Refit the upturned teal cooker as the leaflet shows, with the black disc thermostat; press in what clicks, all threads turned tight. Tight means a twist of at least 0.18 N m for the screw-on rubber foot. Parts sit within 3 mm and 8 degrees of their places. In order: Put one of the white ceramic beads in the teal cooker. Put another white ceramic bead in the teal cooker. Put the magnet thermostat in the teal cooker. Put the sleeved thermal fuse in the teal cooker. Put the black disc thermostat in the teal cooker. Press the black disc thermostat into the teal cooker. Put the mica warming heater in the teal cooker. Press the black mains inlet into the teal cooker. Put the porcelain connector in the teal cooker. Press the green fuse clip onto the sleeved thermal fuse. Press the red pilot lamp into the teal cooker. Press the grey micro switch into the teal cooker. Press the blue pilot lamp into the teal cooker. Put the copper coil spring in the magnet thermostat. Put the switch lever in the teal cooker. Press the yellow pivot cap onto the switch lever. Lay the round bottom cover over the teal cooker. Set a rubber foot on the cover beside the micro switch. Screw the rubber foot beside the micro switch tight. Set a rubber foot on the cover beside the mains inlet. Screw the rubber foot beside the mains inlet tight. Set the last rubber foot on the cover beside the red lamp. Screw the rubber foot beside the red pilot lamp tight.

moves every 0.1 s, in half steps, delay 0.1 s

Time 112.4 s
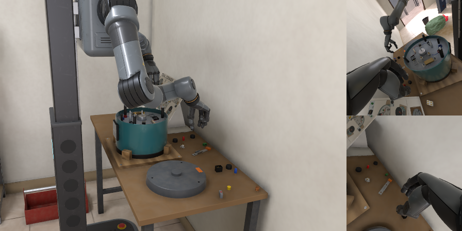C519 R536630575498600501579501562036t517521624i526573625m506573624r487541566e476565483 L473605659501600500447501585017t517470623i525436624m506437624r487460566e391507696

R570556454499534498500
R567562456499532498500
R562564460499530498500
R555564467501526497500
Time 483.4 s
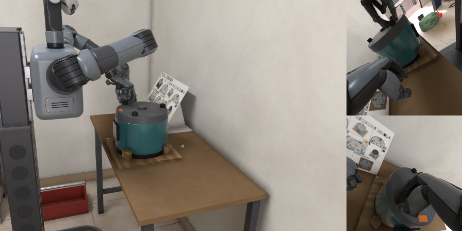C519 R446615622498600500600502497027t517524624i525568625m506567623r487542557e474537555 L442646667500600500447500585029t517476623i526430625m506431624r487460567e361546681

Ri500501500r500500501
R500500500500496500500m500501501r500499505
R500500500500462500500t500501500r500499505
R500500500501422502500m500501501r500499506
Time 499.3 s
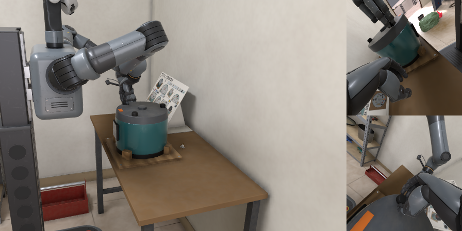C519 R446615623498600500445499583027t516525623i525568624m506568624r487541563e487535524 L442646668500600500447500585029t517476623i526430625m506431624r487460567e361546681

R499502498500422500500r500499503e526620519
R500500500500406500500
R498498501500398500500i500499500r500500501
R499500503500398500500e476544585
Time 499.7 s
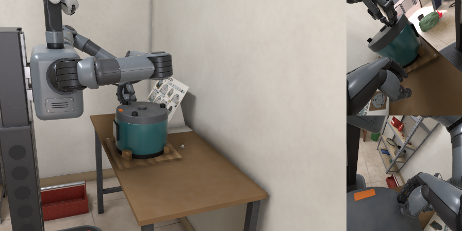C519 R447615623498600500405498532028t516525623i526569625m506569624r487540565e490556532 L442646668500600500447500585029t517476623i526430625m506431624r487460567e361546681

R500500500499400498500
R500500500499414498500
R500500500499454498500e479496545
Rm500500501r500500501
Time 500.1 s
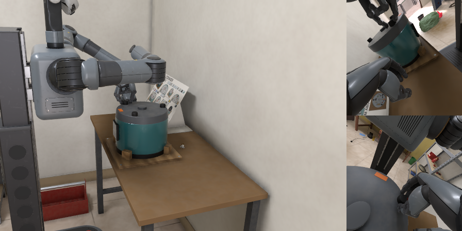C519 R447615623497600500403497475027t516525623i525569625m506569624r487540565e484560547 L442646668500600500447500585029t517476623i526430625m506431624r487460567e361546681

hold
Rt500503501i500495500m500497501r500500501
Rt500504501i499494500m500495500
Rt500504500i500499499m500494499
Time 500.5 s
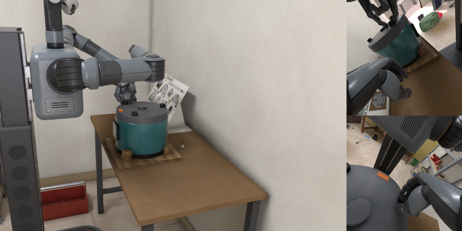C519 R447615622498600500403498474023t516527624i525567625m506567625r487540566e484559547 L442646667500600500447500585029t517476623i526430625m506431624r487460567e361546681

Rt500506499i500500499m500500499
Rt501507498i500494499m500497499
Rt501512496i499490498m500493497r500500497
Rt501512496m500491497
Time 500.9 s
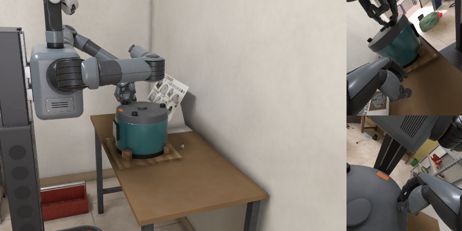C519 R447615622498600500403498475020t517530623i525566625m506566625r487540566e484559547 L442646667500600500447500585029t517476623i526430625m506431624r487460567e361546681

Rt501514496i499489497r500500497
R501500502500516500500t502516496i499489497m500492497r500500497
R501500502500554500500t502518495i499488497m500491497r500500497
R503502501502586499500r500500497
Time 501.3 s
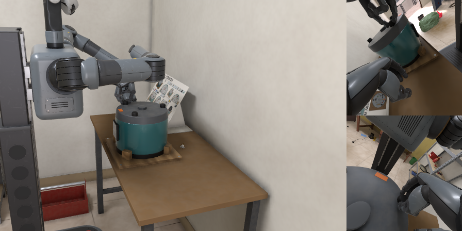C519 R447615622499600499400498493018t517530623i525565625m506564624r487540562e486559543 L442646668500600500447500585029t517476623i526430625m506431624r487460567e361546681

R503502501502600499500r500500497e532470413
R503502501500600500500
R503502501500594500500r500501498e511442436
R504504502500588500500e495410456
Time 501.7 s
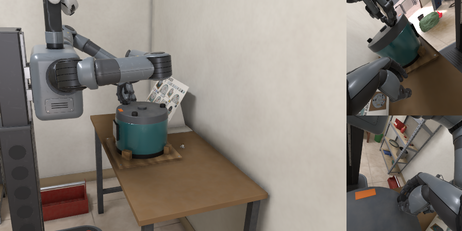C519 R446614622499600499421500561018t517530623i525565625m506564624r487540558e491550527 L442646667500600500447500585029t517476623i526430625m506431624r487460567e361546681

R504504502502574499500e482400476
R504502502502558499500t501518494r500501499e466392496
R507502503502552499500e454390511
R507502500500552500500
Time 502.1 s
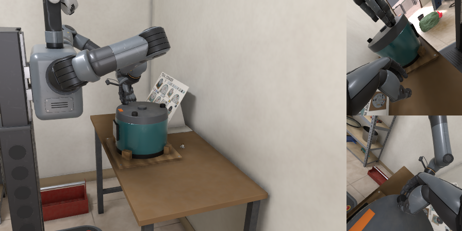C519 R446615622498600499457500590018t517530623i525565625m506563624r487542557e484527525 L442646667500600500447500585029t517476623i526430625m506431624r487460567e361546681

R506504498500554500500
R506504498500558500500
R507502500500564500500
R507502500500576500500e511536514
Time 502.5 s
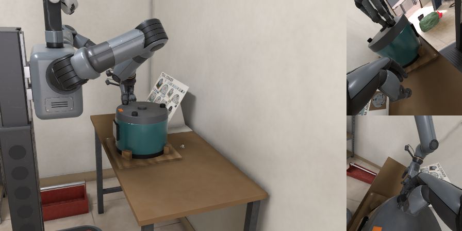C519 R445614622497600499499501600018t517530623i525565625m506563624r487542557e486530524 L442646667500600500447500585029t517476623i526430625m506431624r487460567e361546681

R507502500502592499500
R507502500501600497500e488506558
R507502500499602498500
R507502500499600498500e465496582
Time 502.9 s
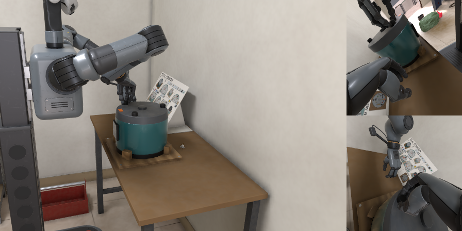C519 R445615623497600500565502576018t517529623i525564625m506563624r487542557e483533536 L442646668500600500447500585029t517476623i526430625m506431624r487460567e361546681

R508502497499602498500
R508502497501602497500m500495498r500501499e457506580
R506502498499600498500e457512573
R505502497499570498500
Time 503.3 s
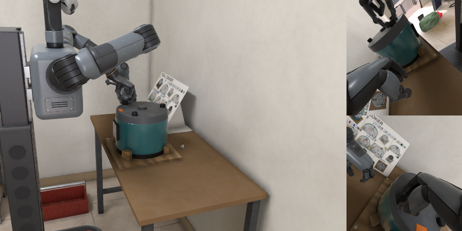C519 R446615623497600501599503511018t516528623i525563625m506562624r486543556e475534552 L442646668500600500447500585029t517476623i526430625m506431624r487460567e361546681

R505502497499530498500
R505502497499508498500
hold
Rt503518495i499493498
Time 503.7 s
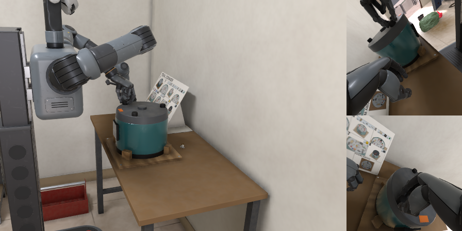C519 R446615623498600501600502497018t515528623i525563625m506563624r486543556e473535555 L442646668500600500447500585029t517476623i526430625m506431624r487460567e361546681

Rt501508498i500497499m500498499
Rt500499500i500501500m500501500
Rt500499500
Rt500499500i500502500m500502500
Rt500499500i500503500m500503500
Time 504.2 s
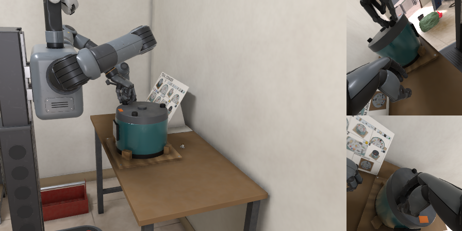C519 R446615623498600501600502497023t515525624i525564625m506564624r486543556e473535555 L442646667500600500447500585029t517476623i526430625m506431624r487460567e361546681

Rt500498499i500504500m500504500
hold
hold
hold
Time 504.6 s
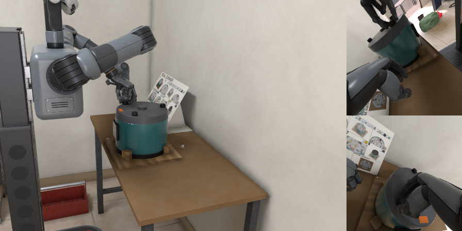C519 R446615622498600501600502497029t515522623i525568625m506568624r486543556e473535555 L442646667500600500447500585029t517476623i526430625m506431624r487460567e361546681

hold
R500498500500470500500
R502498499500428500500
R502500496498406501500t500501501i500501500m500501500r500499502e539484432
R501500497499402503500r500499503
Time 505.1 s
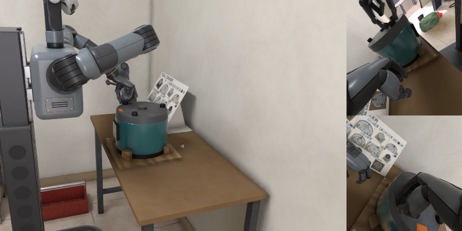C519 R446615623498600500595502532029t515522623i525568625m506568624r486543556e476534550 L442646668500600500447500585029t517476623i526430625m506431624r487460567e361546681

R499500498501400502500r500499503e538500418
R500500500501400502500t501501500r500499504
R500500500501398502500t501501500r500499505e527502420
R500500500501400502500r500499505
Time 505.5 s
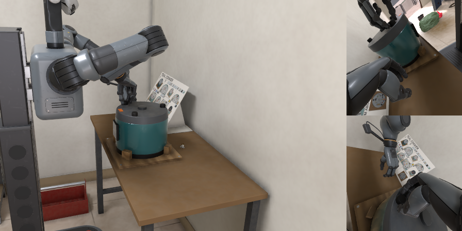C519 R446615622498600499538501592029t516524624i526569625m506569624r487541562e486533529 L442646668500600500447500585029t517476623i526430625m506431624r487460567e361546681

R500500500501410502500t501501500r500499504
R500500500501424502500r500500503
R500500500500432500500e469442508
R504498502500440500500e469448518
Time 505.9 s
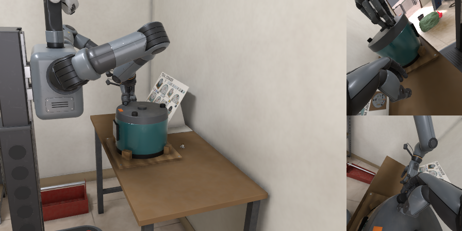C519 R446615622498600499477500597029t517524624i526570625m506569624r487540566e483525525 L442646667500600500447500585029t517476623i526430625m506431624r487460567e361546681

R502496503500450500500e500502507
R498498501500452500500e532560494
R501502497500452500500e543594489
R502502499498442501500e541622497
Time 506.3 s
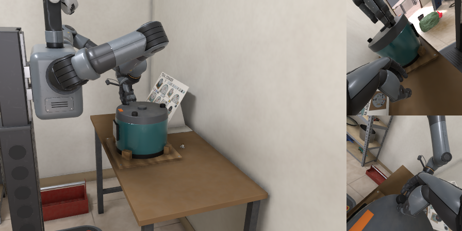C519 R447615623499600500444499583028t517524624i526569625m506569624r487541566e487535524 L442646667500600500447500585029t517476623i526430625m506431624r487460567e361546681

R500500500498420501500
R500500500500406500500
R498500501500400500500
R498500501500398500500
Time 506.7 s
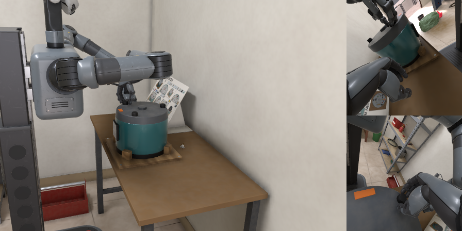C519 R447615623498600500405498530028t517524624i526570625m506569624r487541566e490556533 L442646668500600500447500585029t517476623i526430625m506431624r487460567e361546681

R500500500500398500500e465522589
R500500500499418498500
R498500501499460498500
R500500500501490497500
